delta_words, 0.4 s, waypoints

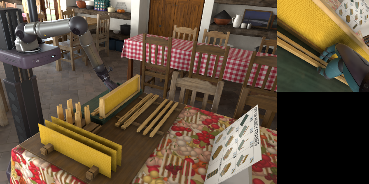R -129 713 1304, 2 100 -3, 87 -3 -49, 20, tips 15 30 124, 24 65 125, 6 65 125, -10 42 56, -22 42 51. Base. Camera 1526, 2 45 89, 100 -5 0

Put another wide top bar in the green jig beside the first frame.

R left 1 down 7 near 1 tipaway 1 close 15t501516495i499491497m500492497r500500500l501499501 B500500500
